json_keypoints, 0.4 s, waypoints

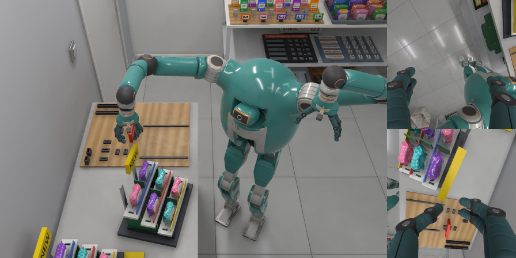R 529 -365 328, 6 -6 -100, 70 -71 8, 29, tips 0 -24 146, 12 22 146, -12 22 147. L 279 323 522, 0 0 -100, 0 -100 0, 126, tips 0 75 145, 12 -74 147, -12 -74 147. Base. Camera 1328 444 1543, -59 -36 -73, -51 86 -1
{"right": {"points": [521.9, -358.2, 447.6, 511.7, -347.6, 326.0, 546.3, -382.2, 330.0], "thumb": [0.0, -23.9, 145.8], "index": [11.5, 22.3, 146.3], "middle": [-11.5, 22.3, 146.5]}, "left": {"points": [278.8, 323.6, 642.4, 278.7, 250.3, 522.7, 279.0, 396.4, 522.2], "thumb": [0.0, 75.1, 145.4], "index": [11.5, -74.1, 146.5], "middle": [-11.5, -74.1, 146.5]}, "base": [0.0, 0.0, 0.000]}

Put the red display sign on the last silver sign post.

{"right": {"points": [466.6, -411.2, 417.2, 451.4, -408.3, 295.7, 500.0, -415.3, 299.4], "thumb": [0.0, -23.8, 145.8], "index": [11.5, 22.2, 146.2], "middle": [-11.5, 21.6, 146.5]}, "left": {"points": [279.1, 323.7, 642.1, 278.9, 250.4, 522.3, 279.2, 396.5, 522.0]}, "base": [0.0, 0.1, 0.000]}
